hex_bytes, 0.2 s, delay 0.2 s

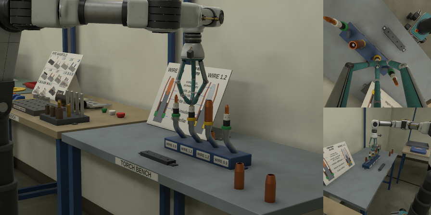R 108 289 1841, 0 100 0, -78 0 63, 5, tips 0 -8 199, 8 5 199, -8 5 199. Base. Camera 482, 0 17 99, 100 -1 0

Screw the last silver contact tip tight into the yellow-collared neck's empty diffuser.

801808807804803AEFFFF80076983A8B986385A74387885F800800800
